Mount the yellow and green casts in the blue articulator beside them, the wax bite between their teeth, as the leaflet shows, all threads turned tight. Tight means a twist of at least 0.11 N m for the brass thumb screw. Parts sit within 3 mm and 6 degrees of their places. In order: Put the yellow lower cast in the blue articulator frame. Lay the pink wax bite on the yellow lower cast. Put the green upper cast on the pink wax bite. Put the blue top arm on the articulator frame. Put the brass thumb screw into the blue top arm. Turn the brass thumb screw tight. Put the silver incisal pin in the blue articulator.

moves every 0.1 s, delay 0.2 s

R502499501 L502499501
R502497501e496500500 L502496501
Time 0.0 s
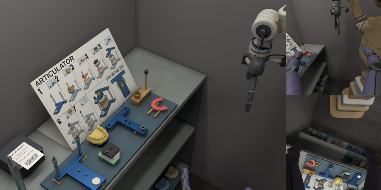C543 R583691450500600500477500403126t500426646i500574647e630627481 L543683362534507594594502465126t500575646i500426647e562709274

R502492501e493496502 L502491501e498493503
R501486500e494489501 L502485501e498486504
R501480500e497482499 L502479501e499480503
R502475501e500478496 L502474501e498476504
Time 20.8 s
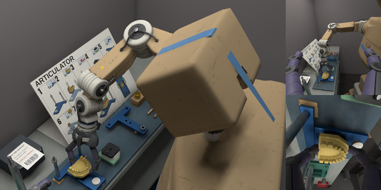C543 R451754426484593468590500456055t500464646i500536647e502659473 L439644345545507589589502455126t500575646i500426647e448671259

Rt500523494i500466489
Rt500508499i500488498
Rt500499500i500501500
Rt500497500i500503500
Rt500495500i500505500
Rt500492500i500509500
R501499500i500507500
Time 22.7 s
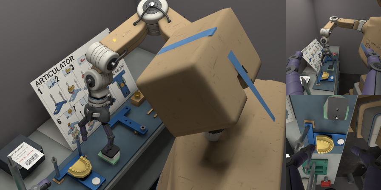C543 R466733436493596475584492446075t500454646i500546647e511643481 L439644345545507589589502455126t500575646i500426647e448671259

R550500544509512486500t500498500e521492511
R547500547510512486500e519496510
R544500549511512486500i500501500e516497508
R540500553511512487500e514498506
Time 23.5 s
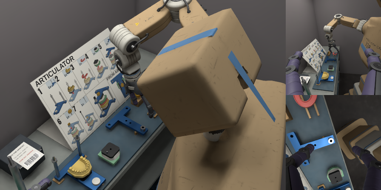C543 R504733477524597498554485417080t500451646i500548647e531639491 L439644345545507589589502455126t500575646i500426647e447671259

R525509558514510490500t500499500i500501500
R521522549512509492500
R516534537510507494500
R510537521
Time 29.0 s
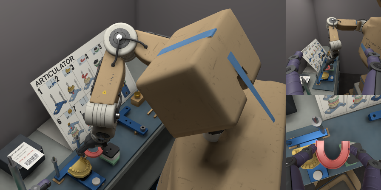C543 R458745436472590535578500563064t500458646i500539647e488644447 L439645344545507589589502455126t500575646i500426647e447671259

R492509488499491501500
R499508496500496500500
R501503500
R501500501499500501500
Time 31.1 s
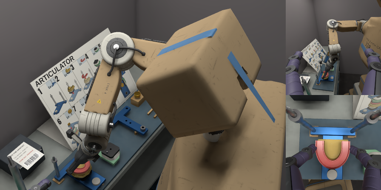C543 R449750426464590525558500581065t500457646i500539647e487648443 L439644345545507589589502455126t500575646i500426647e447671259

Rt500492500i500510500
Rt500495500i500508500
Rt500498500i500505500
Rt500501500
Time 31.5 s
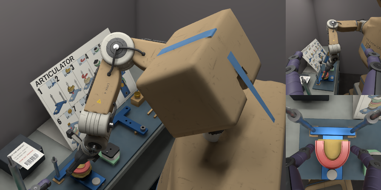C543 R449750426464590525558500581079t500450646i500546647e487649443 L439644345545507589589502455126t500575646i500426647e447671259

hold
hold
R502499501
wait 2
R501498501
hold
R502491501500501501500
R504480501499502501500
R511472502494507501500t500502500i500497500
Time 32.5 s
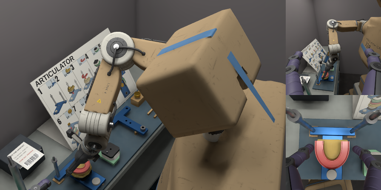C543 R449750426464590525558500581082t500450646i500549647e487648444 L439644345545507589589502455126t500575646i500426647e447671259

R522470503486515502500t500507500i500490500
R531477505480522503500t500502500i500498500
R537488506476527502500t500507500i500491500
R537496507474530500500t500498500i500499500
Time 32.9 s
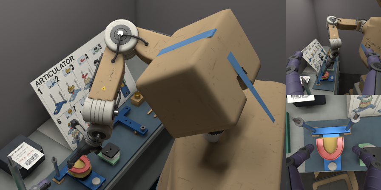C543 R454740426465591521567509574077t500453646i500546647e490641451 L439644344545507589589502455126t500575646i500426647e447671259

R534499510474531498500t500503500i500491499
R528500514474531497500t500499500i500502500
R523500518474531496500t500501500
R516499523474530494500t500502500i500503500
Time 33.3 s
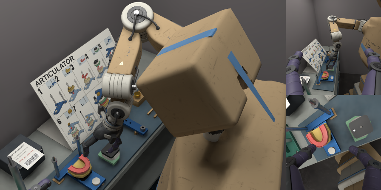C543 R468737429467595502589530534069t500455646i500541647e502642471 L439644345545507589589502455126t500575646i500426647e447671259

R510499527475530492500
R505500529475530490500i500496500e550511527
R503502529476528489500t500506499i500489499
R502506526481523490500t500502500i500497500
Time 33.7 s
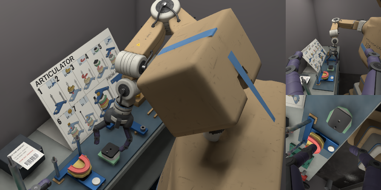C543 R475738437471594481595526481068t500457646i500542647e525648490 L439644345545507589589502455126t500575646i500426647e448671259

R502513517488515493500i500501500
R501514509493508496500
hold
hold
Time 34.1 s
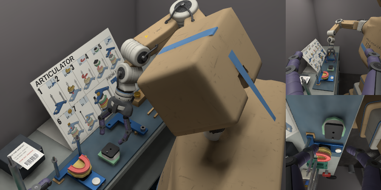C543 R476741447474590464584503446059t500460646i500537647e538653495 L439644345545507589589502455126t500575646i500426647e448671259

hold
hold
hold
R500499498
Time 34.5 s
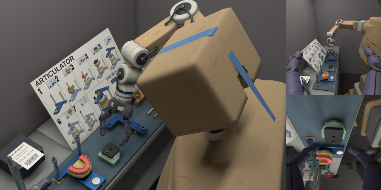C543 R476743448474589462583500444062t500460646i500539647e538654496 L439644345545507589589502455126t500575646i500426647e448671259

hold
hold
hold
R500507498
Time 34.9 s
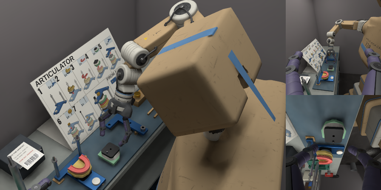C543 R475743447474589463583500444062t500460646i500539647e538654495 L439644345545507589589502455126t500575646i500426647e448671259

R499516496t500501500i500498500
R498521495i500499500
R498521496
R499518496500500500500t500505499i500494499
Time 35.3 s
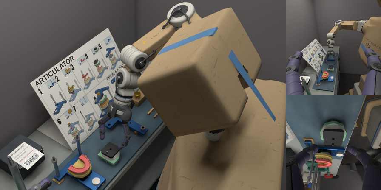C543 R475748446474589462583500444062t500460646i500539647e536656495 L439644345545507589589502455126t500575646i500426647e448671259

R499514497t500505500i500495500
R500508498t500505500i500495500
Rt500504500i500495500
R501499500t500505500i500495500
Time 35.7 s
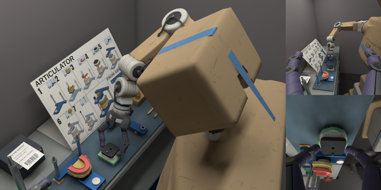C543 R474755445475589462583500444053t500465646i500534646e532661493 L439644345545507589589502455126t500575646i500426647e448671259

Rt500505500i500495500
Rt500501500i500498500
Rt500511497i500483495
Rt500522493i500468488
Rt500529489i500459482
Rt500528490
Rt500529490
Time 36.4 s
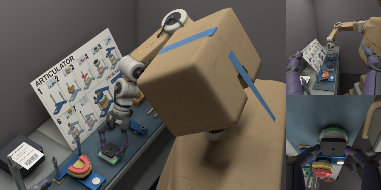C543 R474756445475589462583500444044t500469646i500529646e532661493 L439644345545507589589502455126t500575646i500426647e448671259

R501496500i500460482
R501486499500501500500
R500475498500503500500e502485502
R496465494500510500500
R492461490500519500500
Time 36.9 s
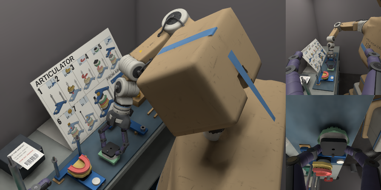C543 R474754445474589463583500444043t500470645i500529646e533660494 L439644345545507589589502455126t500575646i500426647e448671259

R488466486500528500500
R484475482500534500500
R483484480500536499500
R482488480500537500500e453489474
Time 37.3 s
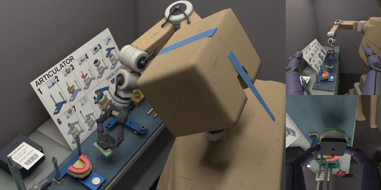C543 R470739442465589471565500424043t500470645i500529646e533653494 L439644345545507589589502455126t500575646i500426647e447671259

R482491481500537500500e446487465
R483494481500538500500e442485453
R483495480500538500500
R483495480500538500500e449483435
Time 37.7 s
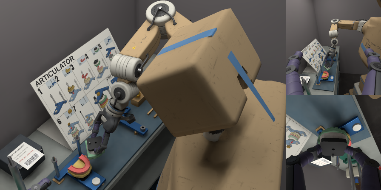C543 R462735434456589492519500402043t500470645i500529646e515649485 L439644345545507589589502455126t500575646i500426647e447671259

R483495481500537500500e458478429
R484497484500535500500e470481434
R489504489500525500500e482492452
R495509494500515500500e490500470
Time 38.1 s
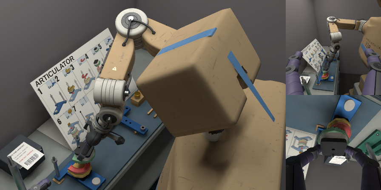C543 R454733427458589516466500406043t500470645i500529646e494642459 L439645345545507589589502455126t500575646i500426647e448671259

R499507498e495502485
hold
hold
hold
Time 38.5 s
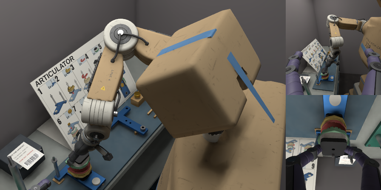C543 R450736424463589526443501418043t500470645i500529646e488640444 L439644345545507589589502455126t500575646i500426647e447671259

hold
hold
R502499502
hold
hold
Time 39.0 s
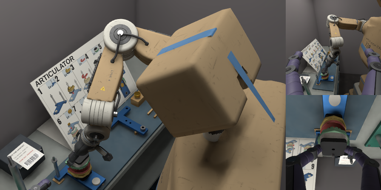C543 R450736424463589526443501418043t500470645i500529646e488640444 L439645345545507589589502455126t500575646i500426647e448671259

R502498501
hold
hold
R501501500
R501504501500500501500
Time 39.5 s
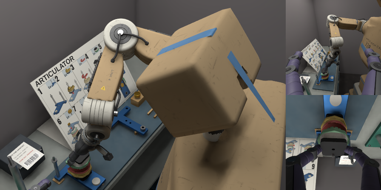C543 R451736424463589526443500418043t500470645i500529646e488640445 L439644345545507589589502455126t500575646i500426647e448671259

R502506501
R502506500
hold
hold
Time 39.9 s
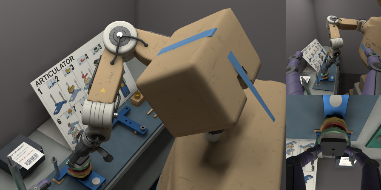C543 R451739424463589526443500418043t500470645i500529646e488641445 L439644345545507589589502455126t500575646i500426647e448671259

hold
R501499501t500522493i500468489
Rt500507499i500488498
Rt500499500i500501500
Rt500497500i500503500
Rt500495500i500505500
Rt500493500i500507500
hold
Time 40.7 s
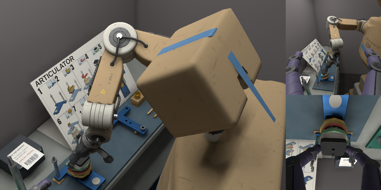C543 R451739424463589526443500418047t500468646i500531646e488642445 L439644345545507589589502455126t500575646i500426647e448671259

Rt500497500
R502497500t500501500i500500501
R502486501i500499500
R504473505t500501500
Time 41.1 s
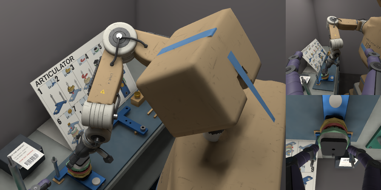C543 R451739424463589526443500418060t500461646i500538646e488642445 L439644345545507589589502455126t500575646i500426647e448671259

R512466516t500505500i500492499
R521467529t500502500i500498500
R529478543500501500500t500507499i500490499e525480541
R534491552t500500501i500500501e530489548
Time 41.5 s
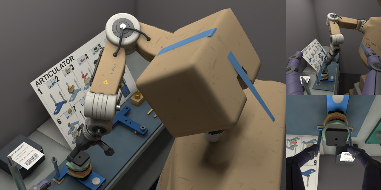C543 R453731427462589526443500418056t500463646i500536646e491635449 L439645344545507589589502455126t500575646i500426647e448671259

R537499555t500501500e535497552
R538500555500501499500t500500501i500500501
R538500554t500501500i500501500
R538501553i500498500
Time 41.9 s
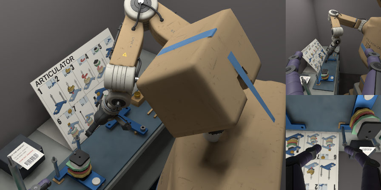C543 R466725447462589526443499418049t500466646i500532647e504630468 L439644345545507589589502455126t500575646i500426647e447671259

R536509551500501500500t500501500i500499500
R534520548500502500500e569538540
R527534538t500502500e557548527
R519542527t500501500e541548516
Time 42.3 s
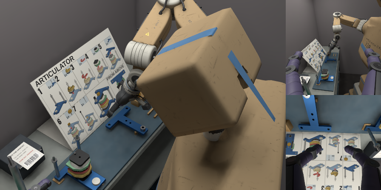C543 R481727469463589525442499418047t500467646i500531647e529635490 L439644345545507589589502455126t500575646i500426647e448671259

R511540516e523534506
R506532507e509521502
R502518501e501511499
Re500505501
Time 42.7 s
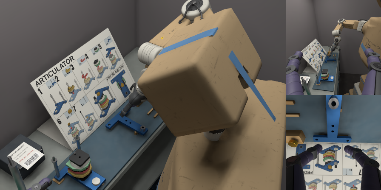C543 R490743481464590526441500419046t500469646i500531647e548653498 L439644345545507589589502455126t500575646i500426647e447671259

hold
R501499499
hold
R500500499
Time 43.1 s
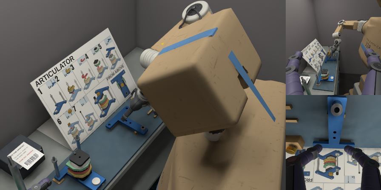C543 R490748482464589526441500419046t500469646i500531647e549656498 L439644345545507589589502455126t500575646i500426647e447671259

R498507500
R497515500t500501500i500498500
R497519501t500505499i500493498
R497519501t500501500i500499500
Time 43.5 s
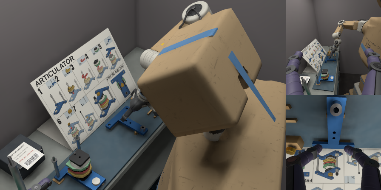C543 R490749482463589526441500419046t500469646i500531647e548657498 L439644345545507589589502455126t500575646i500426647e447671259

R498516502t500505499i500493499
R499513502t500504501i500496501
R499507500t500504500
Rt500504500i500496500
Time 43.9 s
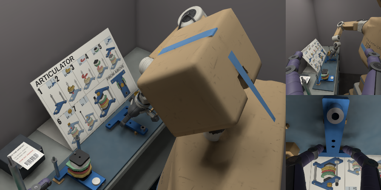C543 R488758482464589527441500419039t500471646i500527646e546661497 L439644345545507589589502455126t500575646i500426647e447671259

Rt500505500i500495500
Rt500505500i500495500
Rt500505499i500492498
Rt500515494i500477490
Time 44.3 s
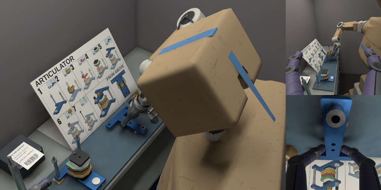C543 R488760483464589526441500419029t500477647i500522647e545662497 L439644345545507589589502455126t500575646i500426647e447671259

Rt500525488i500464481
Rt500527487i500461478
Rt500527487i500461478
hold
hold
hold
R501498499
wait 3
R500485498501500500500
R500472495
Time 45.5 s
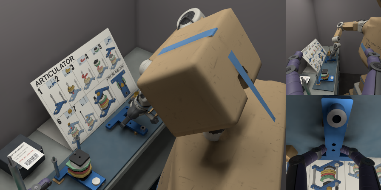C543 R488760482463589526441500419025t500479645i500521646e545662497 L439644345545507589589502455126t500575646i500426647e447671259

R497462484500500500500
R495459470
R492466456
R488473444501500500500e416475463
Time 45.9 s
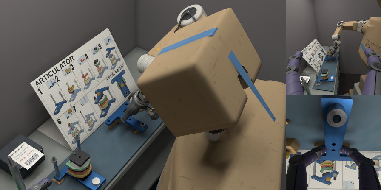C543 R487751479463589526441499419025t500479645i500521646e544658497 L439644345545507589589502455126t500575646i500426647e447671259

R483479440501499500500e409463443 Le499499501
R478480440e418454429
R473481447e442462431
R464478450e463473443
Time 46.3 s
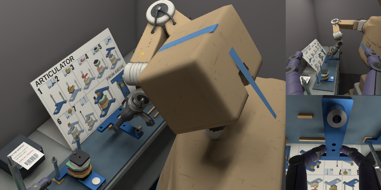C543 R481739458462589525442498418025t500479645i500521646e514647484 L439644345545507589589502455126t500575646i500426647e448671259

R458481456e478480457
R454482463499499500500e486481461
R453482468e490486468
R459485473e492495475
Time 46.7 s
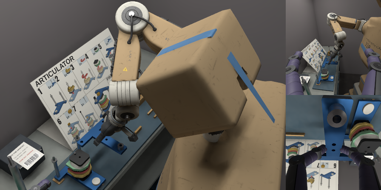C543 R467732438463589526442500419025t500479645i500521646e495635459 L439644344545507589589502455126t500575646i500426647e447671259

R473496482e493504483
R486506491500499501500e494508490
R496507498
R500502500
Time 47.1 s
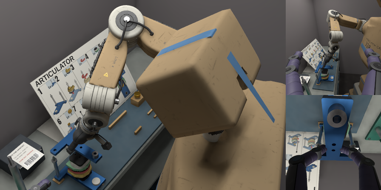C543 R449728426463589526442500418025t500479645i500521646e491632447 L439645344545507589589502455126t500575646i500426647e447672259

hold
hold
hold
hold
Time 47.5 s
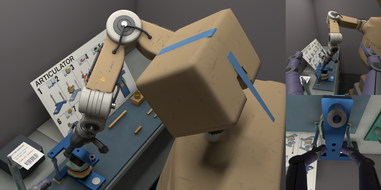C543 R448730426463589526443500418025t500479645i500521646e490634445 L439644345545507589589502455126t500575646i500426647e447671259

hold
R502499502
hold
hold
hold
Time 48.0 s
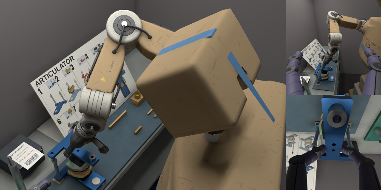C543 R448730426462589526443500418025t500479645i500521646e490634446 L439644345545507589589502455126t500575646i500426647e447671259

R502501501499499500500
R502505501
R502507501499500500500
R501506501
R501506500
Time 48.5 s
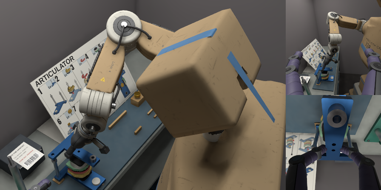C543 R448732426462589524444499417025t500479645i500521646e490635447 L439644345545507589589502455126t500575646i500426647e447671259

R502506500
R502504500
R502503501
hold
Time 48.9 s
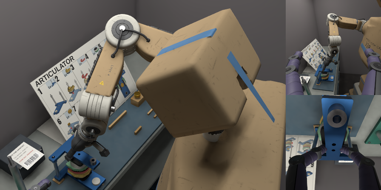C543 R448735426462590524444499417025t500479645i500521646e490637447 L439644345545507589589502455126t500575646i500426647e447671259

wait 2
Rt500520492i500468485
Rt500507498i500488497
Rt500499500i500501500
Rt500497500i500503500
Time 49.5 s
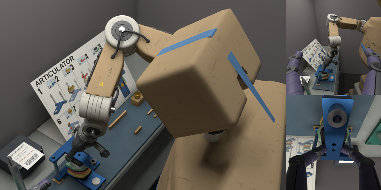C543 R448736426462589524444499417025t500479645i500521646e489638447 L439644345545507589589502455126t500575646i500426647e447671259

Rt500495500i500505500
Rt500492500i500507500
Ri500508500
Ri500508500
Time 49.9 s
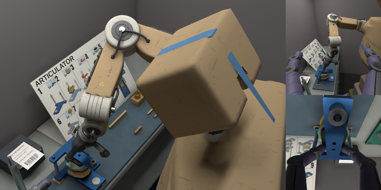C543 R448736426462589524444499417033t500475645i500524646e489638447 L439644345545507589589502455126t500575646i500426647e447671259

R501498501t500501500i500501500
R503489504500498499500i500498500
R506482510501495498500i500496500
R514486524503488494500
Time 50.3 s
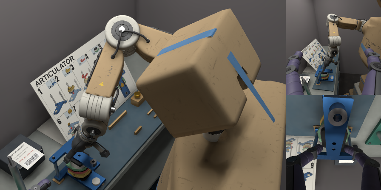C543 R448736426463590524444499417044t500470646i500531647e489638447 L439644345545507589589502455126t500575646i500426647e447671259

R521495539504481490500
R526500550505475488500
R530501555505471487500e537501556
R530501555505470488500e542510555
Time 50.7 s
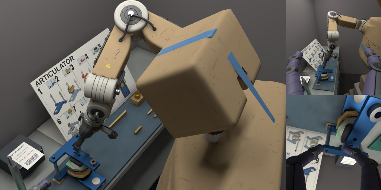C543 R454731438467592521463507408039t500472645i500528647e495633457 L439644344545507589589502455126t500575646i500426647e447671259

R529501555504470488500e546516551
R530502557504469488500e549516544
R530502557503470489500e548515535
R531501557503469489500e546514528
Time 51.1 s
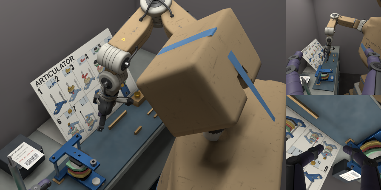C543 R467732461476596514506516401039t500472645i500528647e514636481 L439644345544507589589502455126t500575646i500426647e448671259

R530501556502469490500
R529501556501468490500e533511514
R529501556500468491500i500501500
R529501554500469492500
